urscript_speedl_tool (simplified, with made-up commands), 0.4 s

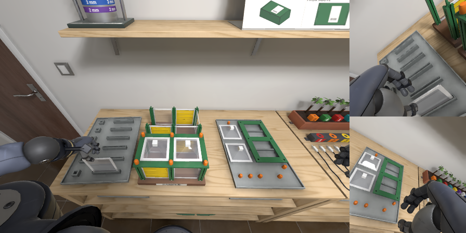R 468 342 155, 0 100 1, 31 -1 95, 18, tips 15 30 125, 24 63 125, 6 64 125, -10 40 66, -21 39 60. L -353 511 286, 0 100 -5, 4 -5 -100, 20, tips 15 -29 125, 24 -64 125, 6 -65 125, -10 -40 66, -21 -39 59. Base. Head 18 44. Camera 693, 0 70 72, 100 0 0

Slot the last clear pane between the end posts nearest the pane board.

right: speedl(in_tool([0.000, 0.000, 0.000, 0.00, 0.00, 0.00]), a=5)
right: rq_move(207)
right: set_thumb([0.000, 0.000, 0.000])
right: set_index([0.000, 0.000, 0.000])
right: set_middle([0.000, 0.000, 0.000])
right: set_ring([0.000, 0.000, 0.000])
right: set_little([0.000, 0.000, 0.000])
left: speedl(in_tool([0.000, -0.002, 0.027, 0.06, 0.00, 0.00]), a=5)
left: rq_move(202)
left: set_thumb([0.000, 0.000, 0.000])
left: set_index([0.000, 0.000, 0.000])
left: set_middle([0.000, 0.000, 0.000])
left: set_ring([0.000, 0.000, 0.000])
left: set_little([0.000, 0.000, 0.000])
set_base([0.000, 0.000, 0.000])
set_head([0.00, 0.00])
